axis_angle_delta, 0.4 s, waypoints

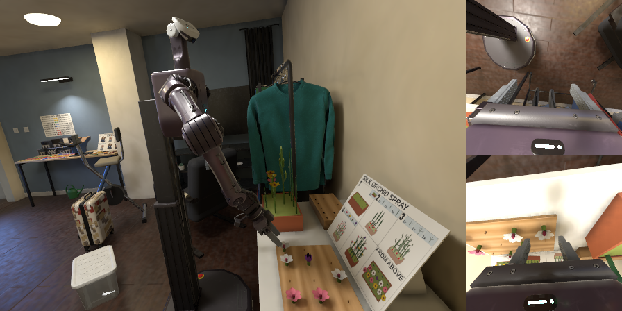R 396 -277 72, 57 -3 -82, 5 100 0, 58. L 47 364 210, 0 0 -100, 0 100 0, 110. Base. Camera 310 -1070 614, -7 97 -24, 99 4 -10

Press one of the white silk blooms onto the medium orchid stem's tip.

right position: 0.3 0.0 -0.6; rotation: 0.13 0.97 0.19 0.1
left position: 0.0 0.0 0.0; rotation: 0.13 -0.99 0.06 0.1
base: 0.0 0.0 0.0
